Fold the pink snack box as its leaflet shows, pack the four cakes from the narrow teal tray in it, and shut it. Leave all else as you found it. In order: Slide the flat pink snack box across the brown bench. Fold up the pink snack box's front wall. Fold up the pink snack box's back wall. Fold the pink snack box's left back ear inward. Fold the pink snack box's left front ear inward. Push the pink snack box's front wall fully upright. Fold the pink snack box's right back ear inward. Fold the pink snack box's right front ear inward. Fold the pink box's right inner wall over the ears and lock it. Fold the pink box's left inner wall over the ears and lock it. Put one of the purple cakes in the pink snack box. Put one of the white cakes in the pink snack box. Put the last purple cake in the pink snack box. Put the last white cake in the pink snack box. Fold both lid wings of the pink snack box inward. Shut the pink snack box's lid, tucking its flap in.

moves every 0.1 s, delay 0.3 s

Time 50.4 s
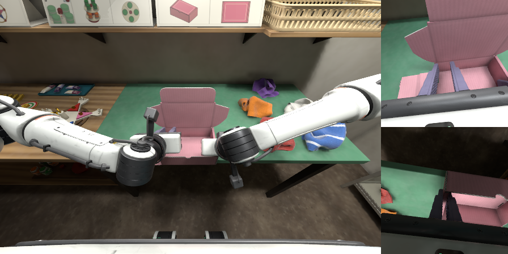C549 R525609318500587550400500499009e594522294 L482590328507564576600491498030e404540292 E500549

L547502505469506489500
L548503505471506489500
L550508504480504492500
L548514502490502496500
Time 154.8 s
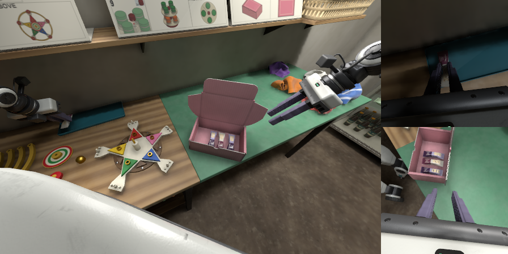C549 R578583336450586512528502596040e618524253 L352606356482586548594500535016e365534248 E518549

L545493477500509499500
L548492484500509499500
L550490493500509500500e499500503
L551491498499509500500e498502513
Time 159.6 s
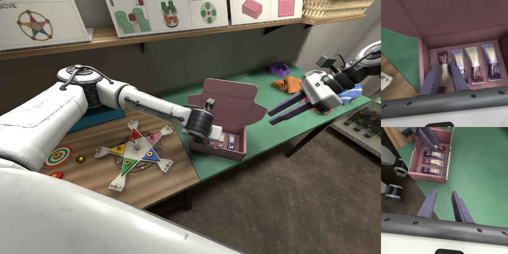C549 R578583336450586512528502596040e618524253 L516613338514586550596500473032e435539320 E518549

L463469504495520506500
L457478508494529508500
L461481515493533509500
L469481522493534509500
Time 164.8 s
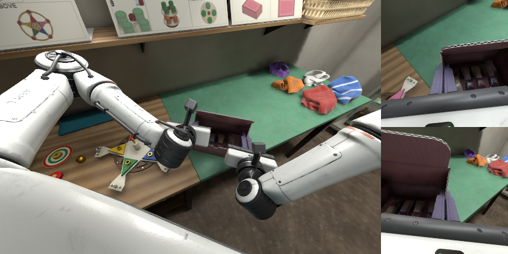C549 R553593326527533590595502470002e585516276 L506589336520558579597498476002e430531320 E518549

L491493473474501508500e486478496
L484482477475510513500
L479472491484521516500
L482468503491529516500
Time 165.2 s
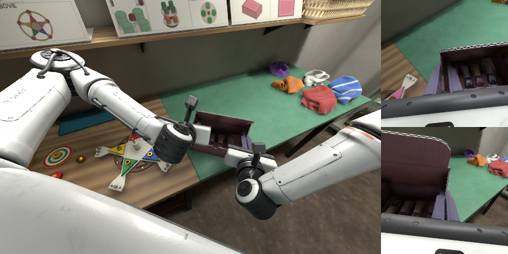C549 R553593326527533590596503471002e585516276 L506589333519566573597498476016e428530320 E518549

L489469511495533516500
L496471515497533516500
L500473515497533516531
L506477514497534516500
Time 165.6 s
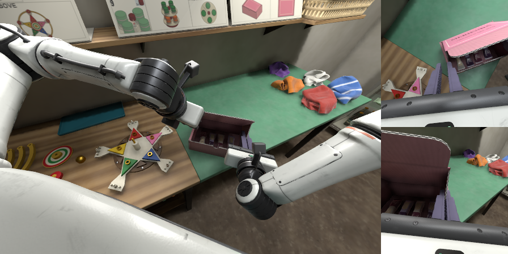C549 R553593326527533590596503471002e585516276 L498578328518586548586510449016e413518314 E518549

L514481512498534516500
L522484509498534515500e532485508
L527487506498533515500
L536492500499530514500
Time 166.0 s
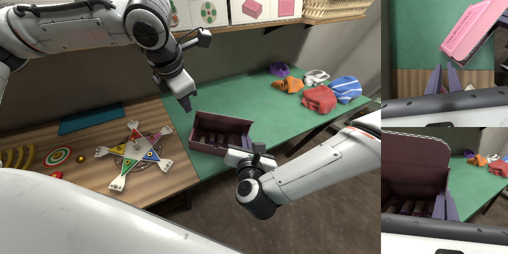C549 R553593326527533590596503471002e585516276 L498566334517593533545522413016e412513312 E518549

L546499493499525512500
L550503489500517508500
L549505487500509503500
L530509483e528498497
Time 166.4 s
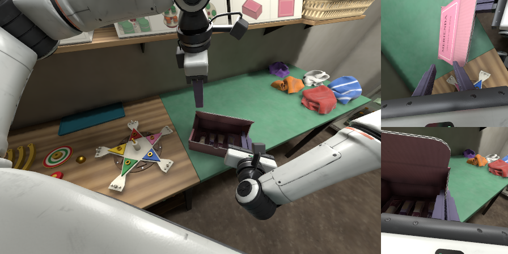C549 R553594326527533590596503470002e585516276 L511560336510597522492523403047e431507316 E518549

L507513479
L495517481501500499500
L495523485
L497529493
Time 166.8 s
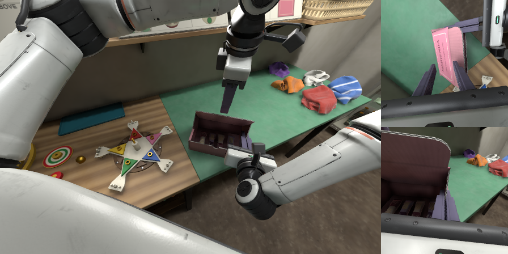C549 R553593326527533590596503471002e584516276 L529563330505598519474520406047e452506316 E518549

L499532501498500501500
L502530509490500503500
L503527515481500506500
L502519513484500504500
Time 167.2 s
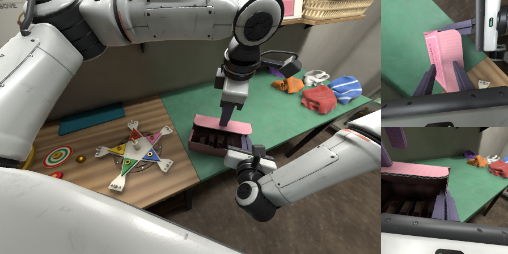C549 R553594326526532591596503471002e584517277 L528571324506598521474522406046e450509317 E518549

L501510506
L500506503500499500500
hold
hold
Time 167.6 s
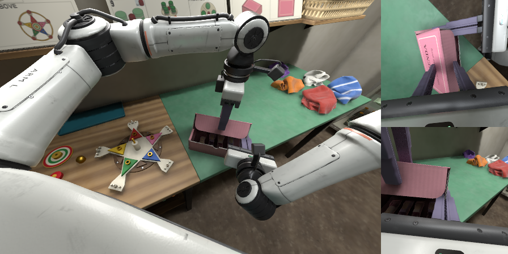C549 R553594326527532591596502470002e584516276 L530580328500600500473500404047e455517319 E518549

R500502500498500501514
hold
hold
hold
R500500500498500501500
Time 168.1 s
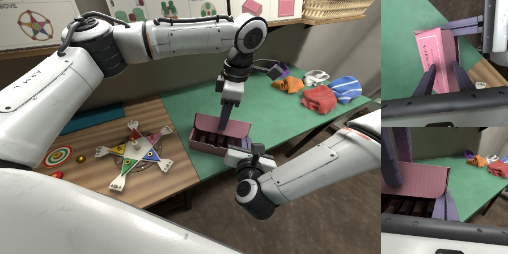C549 R554594326527532591595502470002e584516277 L530581328500600500473500404047e456518319 E518549

R497500491495500502500
R494500480491500504500
R494500474488501504500
R496500474486504505484e509487492
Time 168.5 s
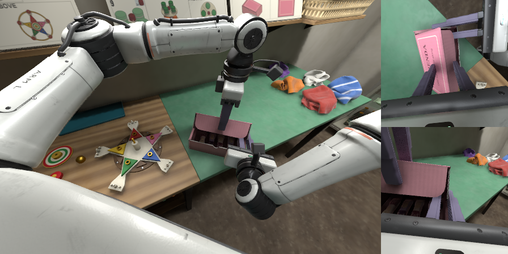C549 R553594326527534590595502470016e585516276 L530581328500600500473500404047e456518319 E518549

R513499485483508508500e528479479
R533498498480510512500e550473459
R535501515480504518500
R524503530483495523500e562502440
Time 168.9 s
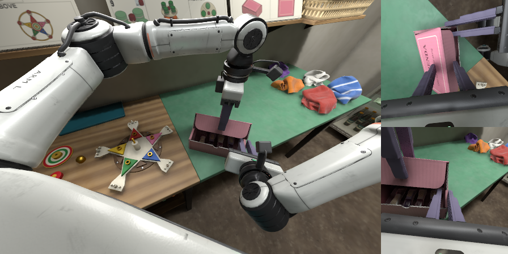C549 R551594315527551582594503467016e589511273 L530581328500600500473500404047e456518319 E518549

R516504534486490523500e545513453
R510505532489489521500
R505506531491489519500
R503507532492490518500e508525500
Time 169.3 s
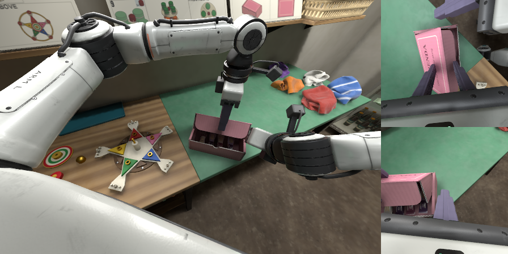C549 R564595321514578562590516460000e613505252 L530581328500600500473500404047e456518319 E518549

R501507532492490518500e507542507
R498509530492489519500e500546515
R484510527493489520500
R466511525495490520500
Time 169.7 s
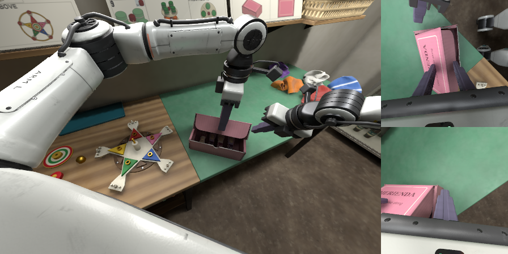C549 R567597335480585548588538470000e621512245 L530581328500600500473500404047e456518319 E518549

R456510522496492517500
R453509518497494513500
R453507513498495509500 L499502502
R456505509498497506500
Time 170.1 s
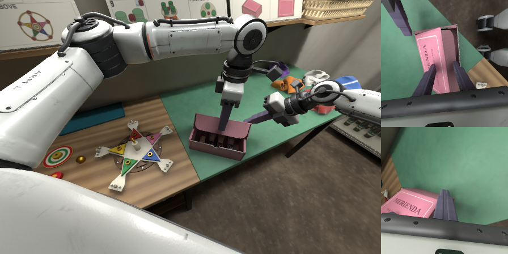C549 R559601348448579533577560478000e616532255 L530581328500600500473500404047e456518319 E518549

R467503504499499503500
R480502498
R491501496500500500500 L498506500505500499500
L496511498511500497500
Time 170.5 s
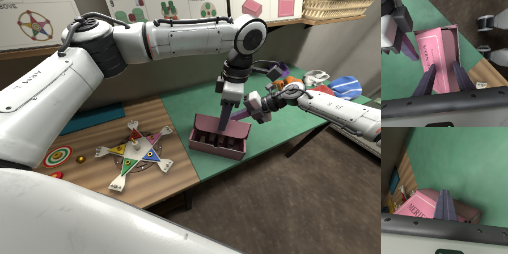C549 R539604354434571525568570481000e604541266 L530581328500600500473500404047e456518319 E518549

L495514496515500496500e484494501
L495515495516500496500
L496515495515500496500
L496515496515500496500
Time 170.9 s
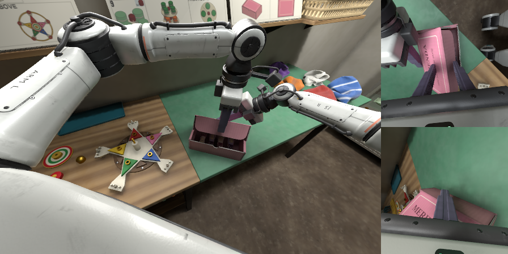C549 R533604353433571524568571481000e603541267 L529583327502600508473508404047e453518319 E518549

L497515497515500496500
L498516496514500496503
L498513496504500499500
R499501500 L498509496490500503500
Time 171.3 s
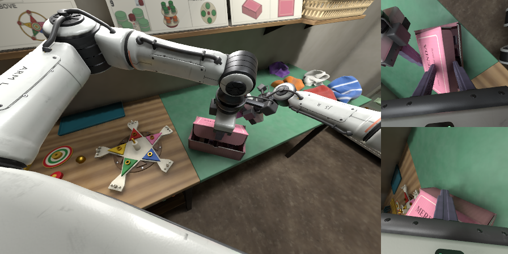C549 R533604353433571524568571481000e603541267 L528589325509594532474533409047e449516319 E518549

L498507497482500505500
L499507498481500505500
L499508498481499505500
L500507498481500505500
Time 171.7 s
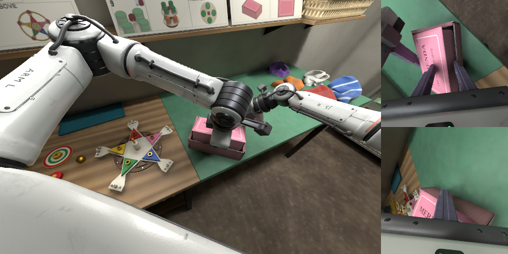C549 R533604353433571524568571481000e603541267 L527594323510592538475539411051e450518319 E518549

L500509499481500505500
L500511499481500505500
L500509499487500504500
hold
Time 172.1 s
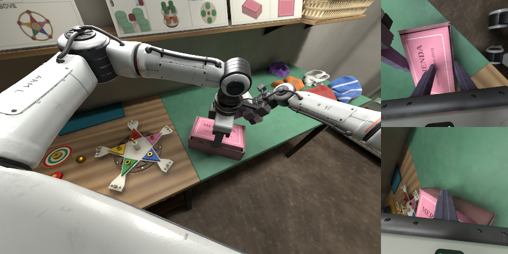C549 R533604353433571524568571481000e603541267 L527596322503599510473510404050e450522320 E518549

L500503499499500500500
hold
R501500500500500500540
R514493501500500500540 L497490501e496493500
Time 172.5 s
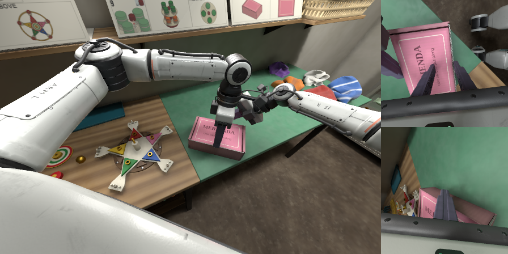C549 R533604353434571524568571481000e603541267 L527599322497600492473491404050e454527320 E518549

R533484502500500500540 L492472502e494484500
R543478499500500500540 L482465505e481480500
R543477493500500500540 L469472507
R542478487500500500529 L461480509501500500500
